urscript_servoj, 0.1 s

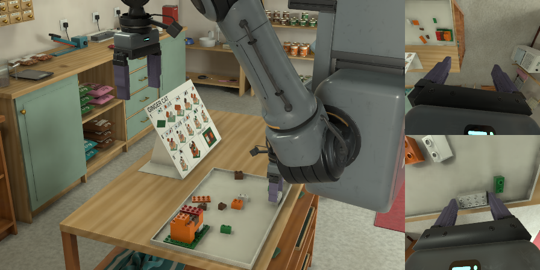R joints 90 66 -123 121 -60 -16 -50, 335 -335 36, 0 0 -100, 18 -98 0, 71. L joints 161 23 -138 96 -81 60 139, 440 230 533, 0 0 -100, 0 100 0, 94. Torso joints 778. Base. Camera -202 997 831, 49 -78 -38, -85 -53 0
servoj([1.5656, 1.1490, -2.1498, 2.1062, -1.0559, -0.2878, -0.8704]) # right
rq_move(61) # right
servoj([2.8141, 0.4074, -2.4033, 1.6777, -1.4139, 1.0466, 2.4257]) # left
rq_move(0) # left
set_torso([0.778])
set_base([0.000, 0.000, 0.0000])

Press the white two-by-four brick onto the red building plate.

servoj([1.5415, 1.1373, -2.1535, 2.0879, -1.0307, -0.2987, -0.8820]) # right
set_base([0.000, 0.000, -0.0002])
